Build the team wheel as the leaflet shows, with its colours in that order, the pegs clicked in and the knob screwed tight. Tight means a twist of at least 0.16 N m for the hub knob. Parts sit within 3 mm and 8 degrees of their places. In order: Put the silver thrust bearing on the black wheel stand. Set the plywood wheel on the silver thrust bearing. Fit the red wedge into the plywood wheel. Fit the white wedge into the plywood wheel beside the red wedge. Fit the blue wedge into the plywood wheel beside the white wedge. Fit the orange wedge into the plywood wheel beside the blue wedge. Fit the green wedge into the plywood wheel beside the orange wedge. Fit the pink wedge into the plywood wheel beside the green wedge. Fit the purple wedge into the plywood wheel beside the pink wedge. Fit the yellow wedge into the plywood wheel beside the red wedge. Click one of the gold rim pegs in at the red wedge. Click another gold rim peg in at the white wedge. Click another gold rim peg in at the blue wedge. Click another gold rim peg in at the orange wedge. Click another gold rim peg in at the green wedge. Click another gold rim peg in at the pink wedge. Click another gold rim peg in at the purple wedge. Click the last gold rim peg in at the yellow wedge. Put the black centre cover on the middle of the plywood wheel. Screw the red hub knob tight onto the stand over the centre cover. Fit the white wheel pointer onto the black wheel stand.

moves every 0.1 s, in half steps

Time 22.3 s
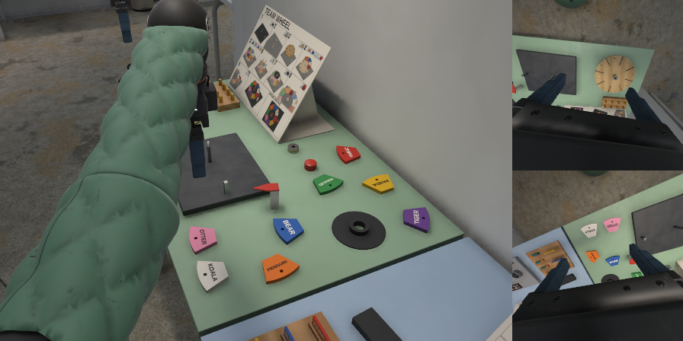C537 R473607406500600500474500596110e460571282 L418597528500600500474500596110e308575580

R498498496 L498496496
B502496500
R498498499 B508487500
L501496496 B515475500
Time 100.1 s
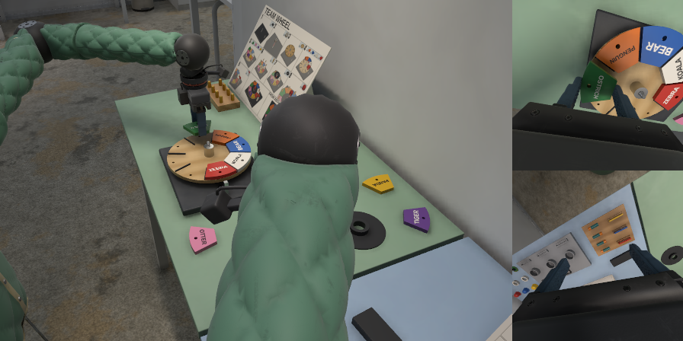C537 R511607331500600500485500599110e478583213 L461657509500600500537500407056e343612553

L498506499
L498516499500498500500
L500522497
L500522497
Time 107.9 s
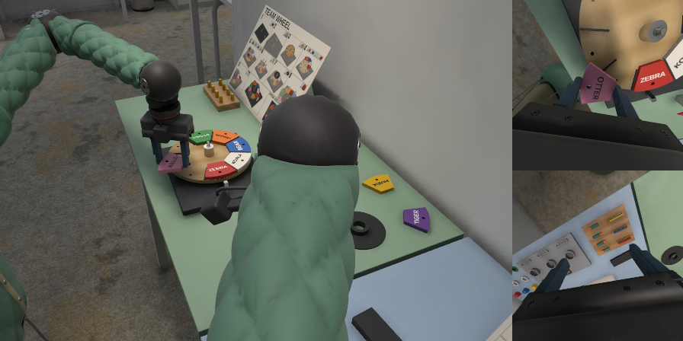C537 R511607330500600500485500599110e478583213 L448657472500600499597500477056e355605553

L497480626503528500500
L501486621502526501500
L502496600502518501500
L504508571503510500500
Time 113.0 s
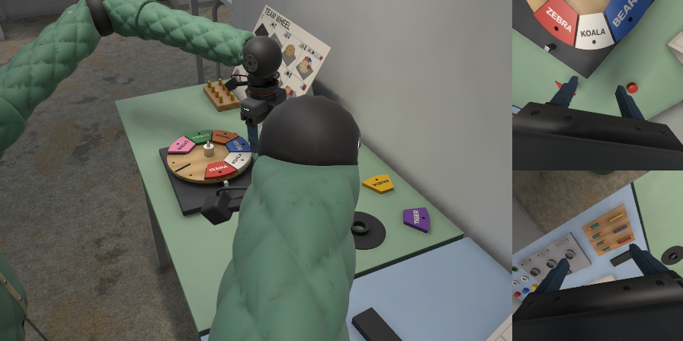C537 R512607330500600500485500599110e478583213 L508647472505600495562500578069e395588542

L616498450498418493500e612474445
L616498450498416493500e614472436
L618496451498416493500
L616496453500418493500
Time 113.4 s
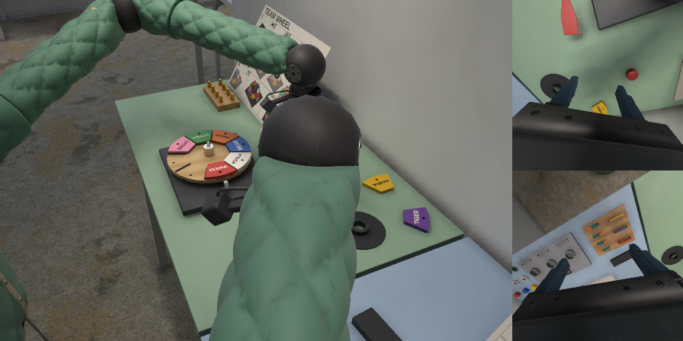C537 R512607330500600500485500599110e478583213 L533647462510599499507501600069e416581530

L618498451500416493500e615482414
L618498451502416494500e615484404
L620498451503416492500e617488393
L626502450503416492500e619496380
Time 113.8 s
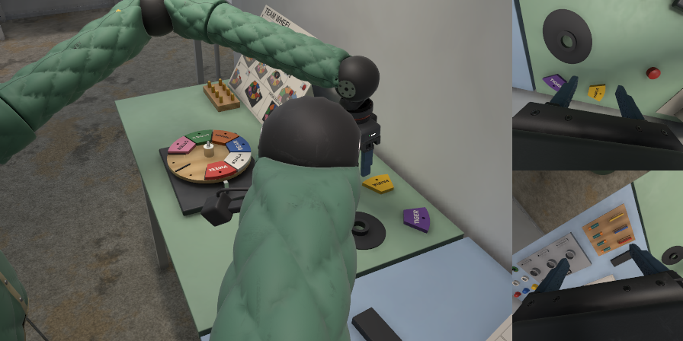C537 R512607330500600500485500599110e477583213 L558647451512599508449500586069e439577512

L626504450505418494500e620506368
L626516450504420495500e621526358
L619532452504424495500e614544353
L603554460504432495500
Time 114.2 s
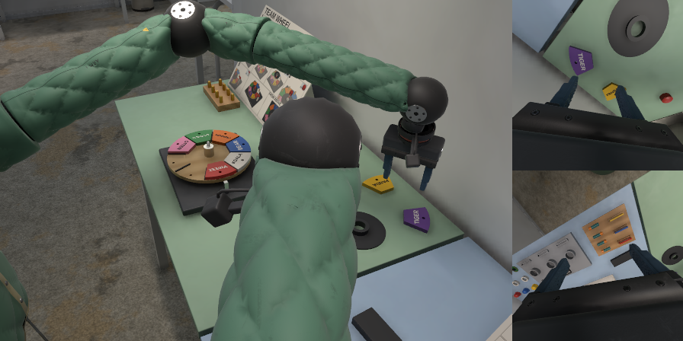C537 R512607330500600500485500599110e477583213 L584652441507599515411499546069e461579485

L579568469505442496500
L548570484505460496500
L521556496502480497500
L504536505501492498500
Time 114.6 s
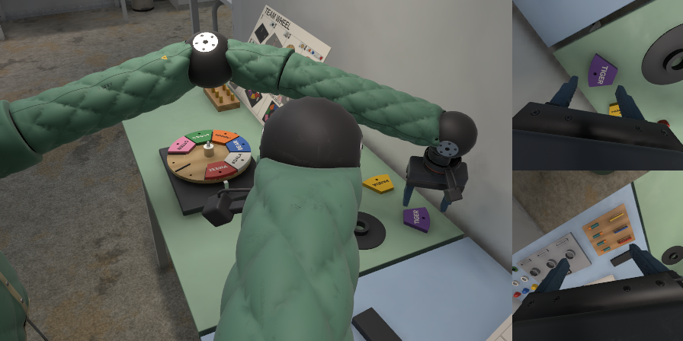C537 R512607330500600500485500599110e478582213 L594665437504598519403500522069e472589470

L498518503
hold
hold
hold
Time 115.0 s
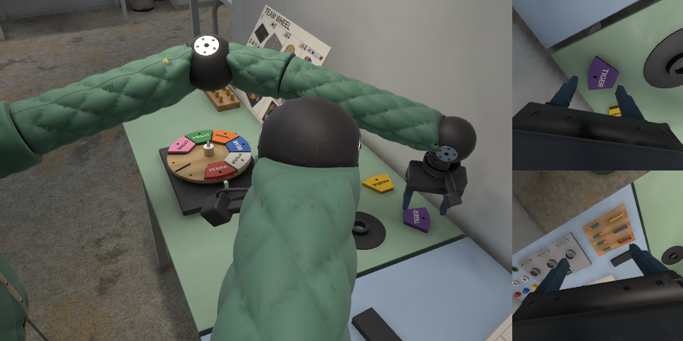C537 R512607330500600500485500599110e477583213 L594667437504598519402500522069e473591469

hold
hold
hold
L496496502e513514480
L495496506e511512483
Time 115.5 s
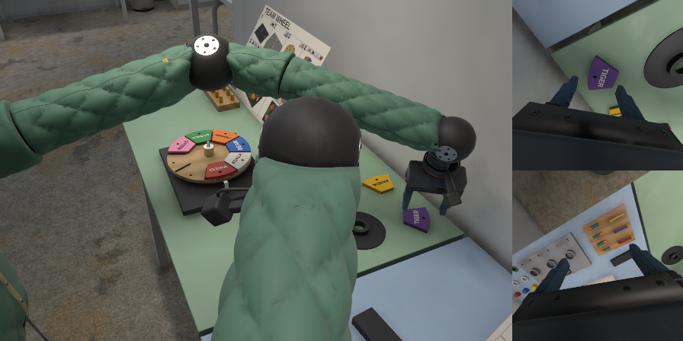C537 R512607330500600500485500599110e478582213 L594667437504598519403500522069e473591469

hold
hold
hold
L490506503
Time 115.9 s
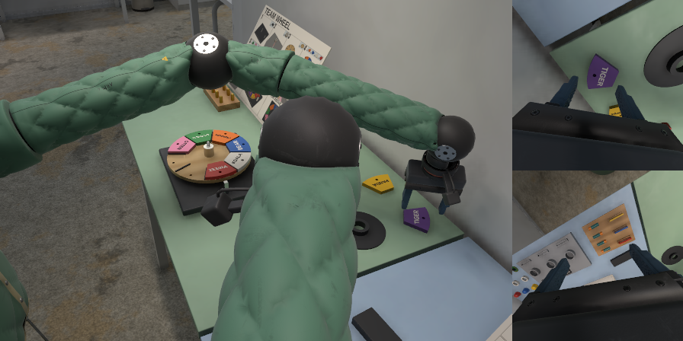C537 R512607330500600500485500599110e478582213 L593667438504598519403500522069e472590470

L486516505
L488528506
L492532504
L493526502
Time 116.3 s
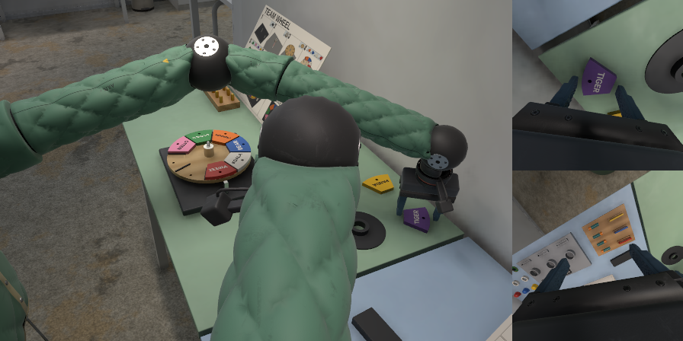C537 R512607330500600500485500599110e478582213 L591673438504598519403499522069e472592472

L496512502
L496502502
hold
hold
hold
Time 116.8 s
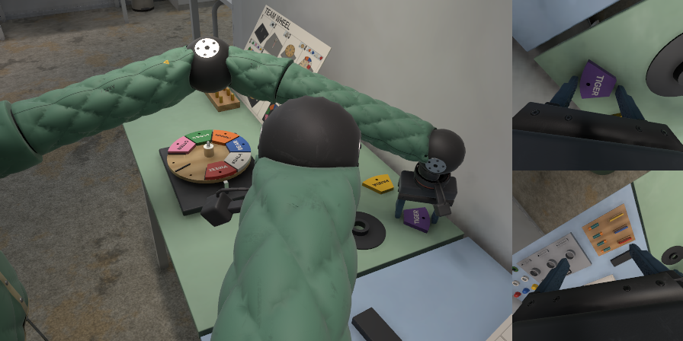C537 R512607330500600500485500599110e477582213 L591675438504598519403500522069e472593472

L499496502
hold
L497496500500500500460
L497496500500500500460
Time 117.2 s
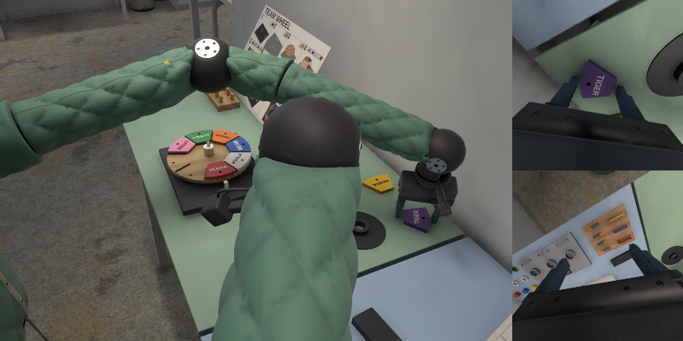C537 R512607330500600500485500599110e478582213 L591675438504598519403499522062e472593472

L497496500500500497460
L496496502500500497460
L496496502500500500490
L497498500500500500490
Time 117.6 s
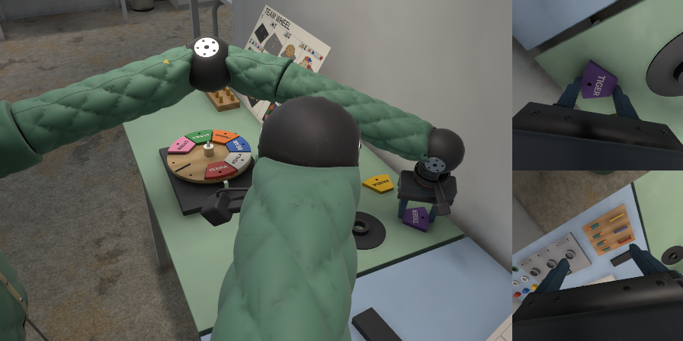C537 R511607330500600500485500599110e478582213 L591674438504598519403500522056e472593473

L497492500500500500490
L498480503500502500500
L489452504500512500500e500488493
L475418506500526500500e486464512
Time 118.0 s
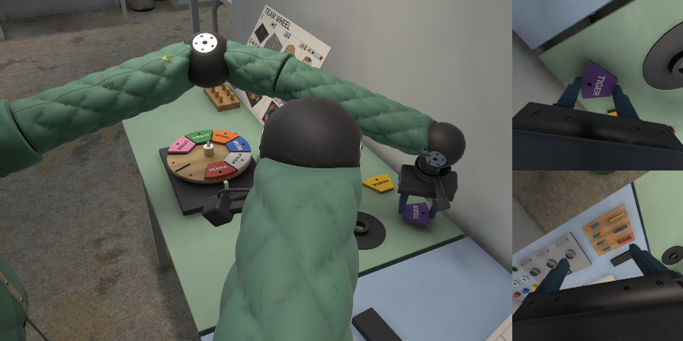C537 R512607330500600500485500599110e477582213 L590669439506598519404500528056e471591473

L446400512500540500500e462448547
L413408519500552500500e439446580
L385432526499558502500e422456602
L370456529499562502500e414472610
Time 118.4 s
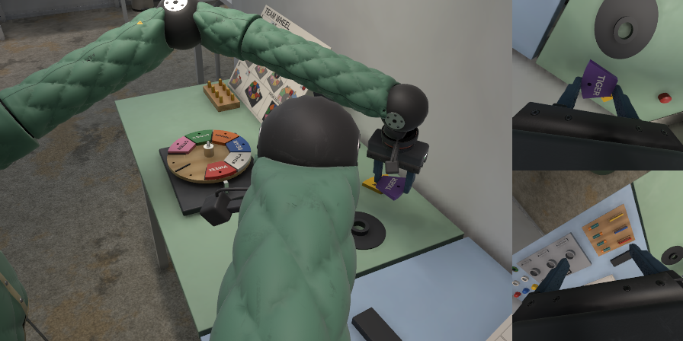C537 R511607330500600500485500599110e478582213 L572652442513598516421501561056e456577491

L365478528499564502500e412488606
L361492527499570502500e406502607
L358496528500572503500e403512602
L360498529500572503500e402522596
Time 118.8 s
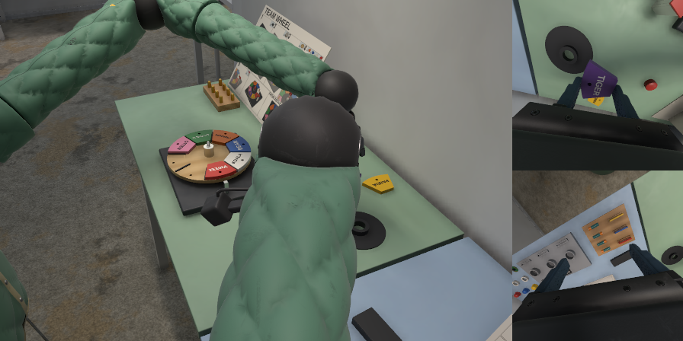C537 R512607330500600500485500599110e477583213 L544650448519598509459500591056e435574514

L357500532500574503500e395532596
L358500535499576502500e391534588
L358502538500576503500e387540582
L360500539500574503500e385546576
